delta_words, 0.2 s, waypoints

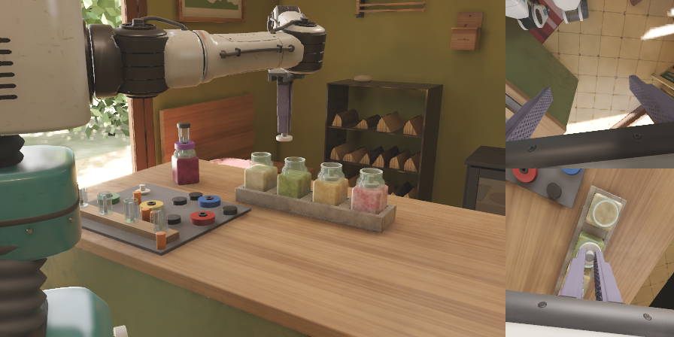R 79 231 1217, 0 100 0, 34 0 94, 15. L -668 150 839, 0 100 0, -94 0 -34, 128. Base. Camera 439, 0 27 96, 100 0 0

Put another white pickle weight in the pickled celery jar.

R right 31 down 15 near 7 tipaway 0 close 4 L right 0 B500500500
